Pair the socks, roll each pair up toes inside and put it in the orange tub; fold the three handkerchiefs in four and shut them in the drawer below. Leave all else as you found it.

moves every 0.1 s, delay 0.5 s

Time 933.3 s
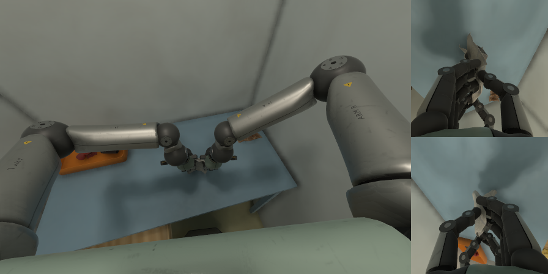C553 R506663339483592535505536407000t500494642i523503644m500512648r477506645e576551328 L482663337508592538486463592000t500505643i523494645m500487647r477494645e405578305 E494553

B454545518
B457542516
B461537514
Li500501500 B464533513
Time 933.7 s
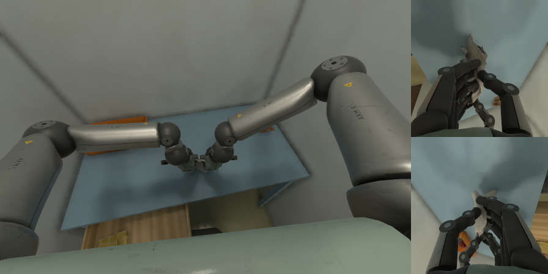C553 R507663339483592536505537407000t500494642i523503644m500512648r477506645e576551329 L483663338507592538486463592000t500505643i523494645m500487647r477494645e406579306 E494553

B470528511
B477522509
Lt500493497 B484516507
Lr500503499 B491509504
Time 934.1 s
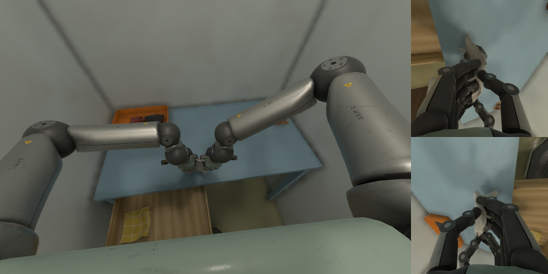C553 R507663340484592536505537407000t500494642i523503644m500512648r477506645e577551330 L483663339508592538486463592000t500505643i523494645m500487647r477494645e407579307 E494553

hold
hold
Lm500510497
hold
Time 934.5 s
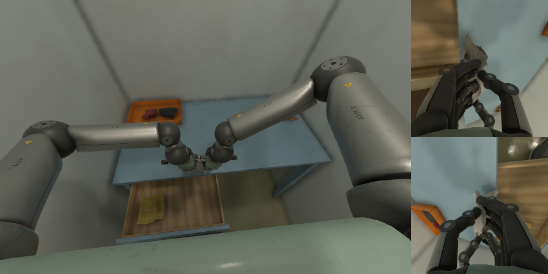C553 R507663340484592536505537407000t500494642i523503644m500512648r477506645e577551330 L483663339508592538486463592000t500505643i523494645m500487647r477494645e407579307 E494553

hold
Lt500492497
hold
Li500501499m500510496
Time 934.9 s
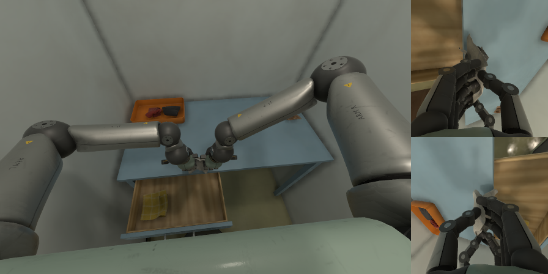C553 R507664340484592536505537407000t500494642i523503644m500512648r477506645e577551330 L483663339508592538486463592000t500505643i523494645m500487648r477495645e407579307 E494553

Li500502499
Lm500511496r500504499
Li500501500
Lt500492496
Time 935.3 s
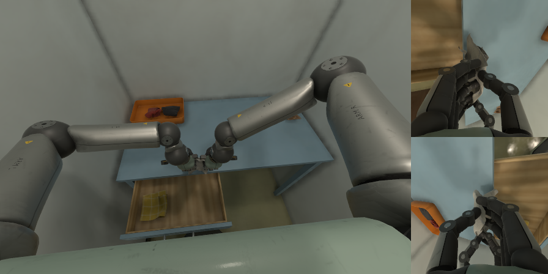C553 R507663340483592536505537407000t500494642i523503644m500512648r477506645e577551329 L483663338508592538486463592000t500505643i523494645m500488648r477495645e406579306 E494553

Li500501500
hold
hold
hold
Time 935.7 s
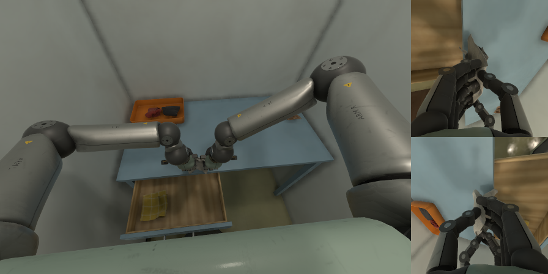C553 R506664340483592536505537407000t500494642i523503644m500512648r477506645e576551329 L483663338508592538486463592000t500505643i523495644m500487648r477495646e406579306 E494553

hold
hold
hold
hold
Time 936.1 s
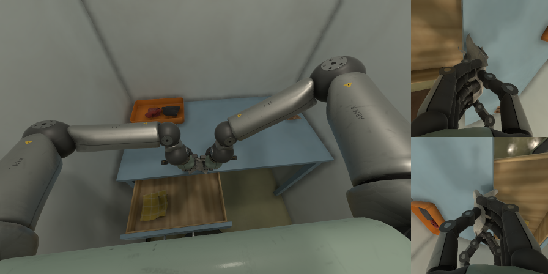C553 R506663340483592536505537407000t500494642i523503644m500512648r477506645e576551329 L483663338508592538486463592000t500505643i523495644m500487648r477495646e406579306 E494553

R501499496499500499500 L501499495
R502500494 L503500490500500499500
R503501491498500498500 L505501486500500498500
R505502489497500497500 L505503484501500497500
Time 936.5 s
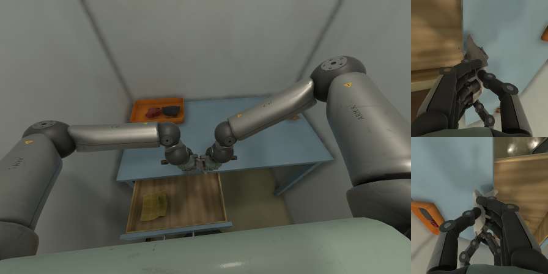C553 R506663340483592536505537407000t500494642i523503644m500512648r477506645e576551329 L483663338508592538486463592000t500505643i523495644m500487648r477495646e406579306 E494553

R503504489497500496500 L504504484501500497500
R502507489497500496500 L503506486500500498500
R501510490 L502509488
R502512491 L502513490500500499500
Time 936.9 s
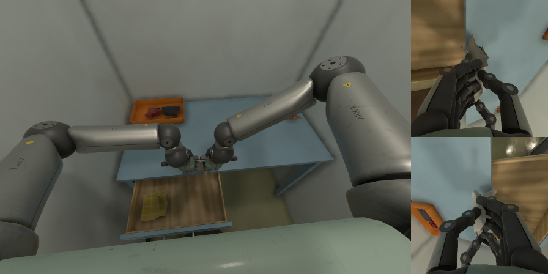C553 R507664338485593535505536407000t500494642i523503644m500512648r477506645e576551329 L484663335509592538485463592000t500505643i523495644m500487648r477496646e406579306 E494553

R502516491 L502516491
R501518492 L501518492
R500519494e501520499 L500518494
R500518497e506524497 L500519496
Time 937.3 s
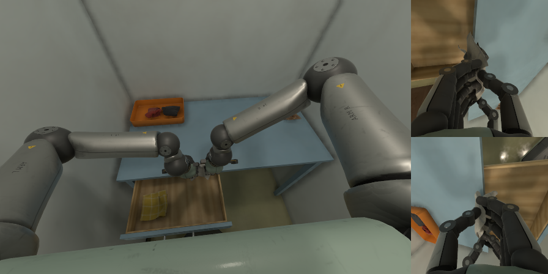C553 R508666334489595531507531405000t500494642i523503644m500512648r477506645e573552330 L486665330512591539484463592000t500505643i523495644m500487648r477497645e405582304 E494553

R500518498e504521497 L500519499501500500500
R500518500501500500500e501517498 L500518499
R500518500 L500518500501500500500
R499518501501499501500e505518496 L500517501
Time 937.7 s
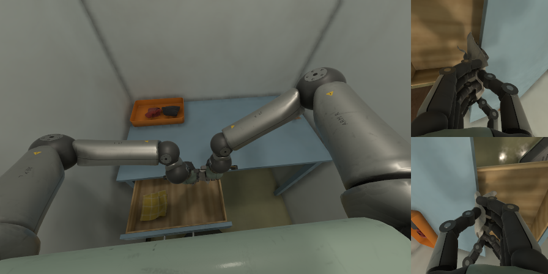C553 R509674330489595530507531405000t500494642i523503644m500512648r477506645e572558330 L486673326512591539484464592000t500505643i523495644m500487648r477497645e405587302 E494553

R499517503e508521494 L500517502502500500500
R500517503501500500500e504519495 L500516503
R500515504502501500500 L500515504501499500500
R500512504 L500513504
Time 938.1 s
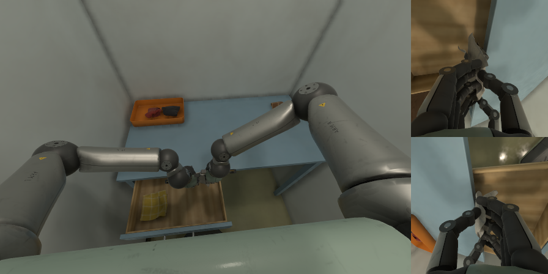C553 R509681330490595531507531405000t500494642i523503644m500512648r477506645e573567329 L486681326512591539484463591000t500505643i523495644m500487648r477497645e404591300 E494553

R500509503 L499509503501500500500r500502499
R500506502 L500505502
L500502501
R500500500
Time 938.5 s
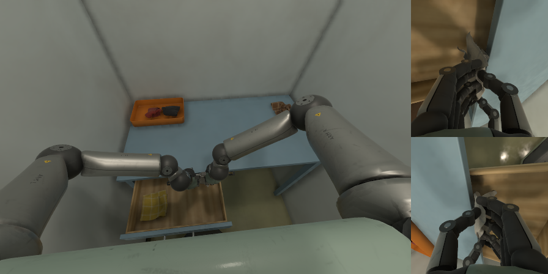C553 R509689332489594531507532406000t500494642i523503644m500512648r477506645e574575327 L486689327512590541484461591000t500505643i523495644m500487648r477497645e405594298 E494553

L500499499
hold
hold
hold
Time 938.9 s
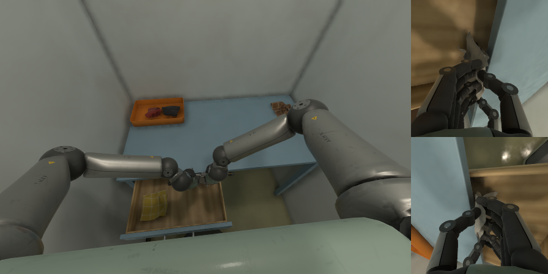C553 R509694334490594533507534406000t500494642i523503644m500512648r477506645e574578326 L486694329511590542483460590000t500505643i523495644m500487648r477497645e406595298 E494553

hold
hold
hold
R500502499501500500500 L500502499
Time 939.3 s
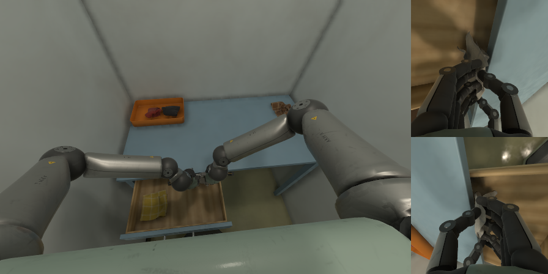C553 R509694334489594533507534406000t500494642i523503644m500512648r477506645e574578326 L486694329511590542483460590000t500505643i523495644m500487648r477497645e406595298 E494553

R499506498e503511496 L500506499501500500500
R499509498502499501500e505513495 L500509498
R501510498e505512495 L500510498502500500500
R501509496502500500500e502511496 L500509496
R501507493502501500500 L500508493502500500500
R500506488502500501500 L501507489
R501506485502500501500 L502506485502499500500
